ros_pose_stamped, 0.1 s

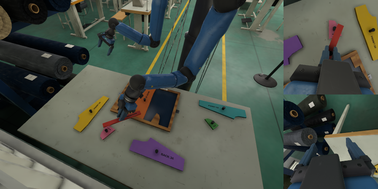R 437 -422 128, 43 -25 -87, -33 85 -41, 94. L 591 182 81, 51 2 -86, 3 -100 -1, 14. Base. Camera 680 545 684, -34 -55 -76, -85 53 -1
right_pose: {position: {x: 0.4367, y: -0.4215, z: 0.1276}, orientation: {x: -0.211, y: 0.943, z: -0.175, w: 0.188}}
right_gripper: {position: 0.0940}
left_pose: {position: {x: 0.5915, y: 0.1818, z: 0.0808}, orientation: {x: -0.964, y: -0.014, z: -0.267, w: 0.007}}
left_gripper: {position: 0.0144}
base: {forward: 0.0000, left: 0.0000, turn_left: 0.000}

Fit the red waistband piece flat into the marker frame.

right_pose: {position: {x: 0.4365, y: -0.4215, z: 0.1277}, orientation: {x: -0.211, y: 0.943, z: -0.175, w: 0.189}}
left_pose: {position: {x: 0.5668, y: 0.1434, z: 0.0801}, orientation: {x: -0.961, y: -0.090, z: -0.260, w: 0.028}}
left_gripper: {position: 0.0002}
base: {forward: 0.0001, left: -0.0001, turn_left: 0.000}
